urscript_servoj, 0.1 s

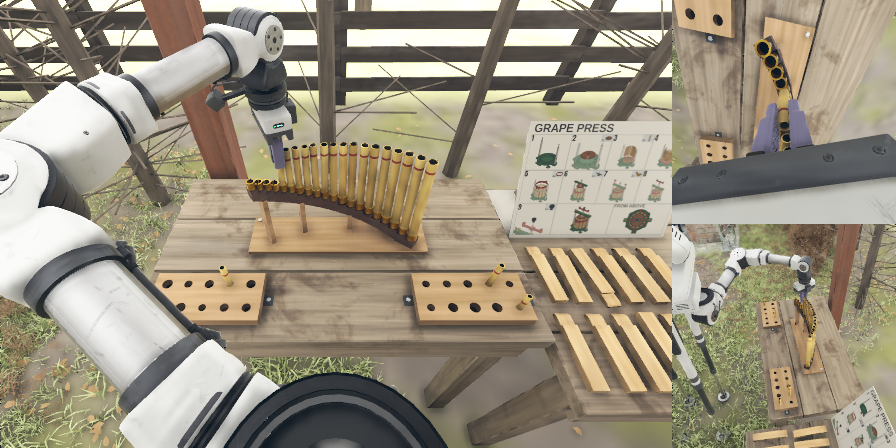R joints -61 108 86 92 72 93 -146, 760 115 244, 1 0 -100, 91 41 0, 12. Torso joints 602. Base. Head 0 49. Camera 248 0 631, 66 0 -75, 0 -100 0
servoj([-1.0577, 1.8915, 1.5068, 1.6045, 1.2489, 1.6145, -2.5554])
rq_move(226)
set_torso([0.602])
set_base([0.000, 0.000, 0.0000])
set_head([-0.0024, 0.8511])

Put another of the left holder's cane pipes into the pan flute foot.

servoj([-1.0585, 1.8899, 1.5090, 1.6075, 1.2513, 1.6110, -2.5568])
rq_move(182)
set_base([0.000, 0.000, -0.0001])
